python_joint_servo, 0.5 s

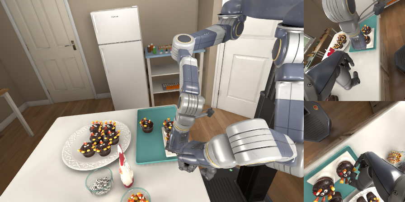R joints -32 82 -111 46 82 -74 -22, 434 153 63, 35 -66 -66, -5 69 -72, 10, tips 18 29 107, 18 65 108, 6 44 74, -10 40 66, -21 39 60. L joints 65 32 -28 99 60 -115 -62, 391 353 147, 1 0 -100, -58 81 0, 9, tips 18 -30 106, 18 -65 108, 7 -43 74, -10 -40 66, -22 -39 59. Torso joints 720. Base. Camera 495 651 575, 1 -86 -52, -99 5 -10
right.servo_j([-0.567, 1.437, -1.931, 0.810, 1.438, -1.289, -0.385])
right.gripper.move(0.010)
right.move_thumb(0.018, 0.029, 0.107)
right.move_index(0.018, 0.065, 0.108)
right.move_middle(0.006, 0.044, 0.074)
right.move_ring(-0.010, 0.040, 0.066)
right.move_little(-0.021, 0.039, 0.060)
left.servo_j([1.142, 0.552, -0.494, 1.736, 1.039, -2.006, -1.090])
left.gripper.move(0.009)
left.move_thumb(0.018, -0.030, 0.106)
left.move_index(0.018, -0.065, 0.108)
left.move_middle(0.007, -0.043, 0.074)
left.move_ring(-0.010, -0.040, 0.066)
left.move_little(-0.022, -0.039, 0.059)
torso.move(0.720)
base.move(0.000, 0.000, 0.000)

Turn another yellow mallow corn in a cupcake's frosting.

right.servo_j([-0.566, 1.437, -1.930, 0.812, 1.437, -1.288, -0.383])
right.gripper.move(0.002)
right.move_thumb(0.018, 0.034, 0.107)
right.move_index(0.018, 0.059, 0.108)
left.move_index(0.017, -0.064, 0.108)
left.move_little(-0.021, -0.039, 0.059)
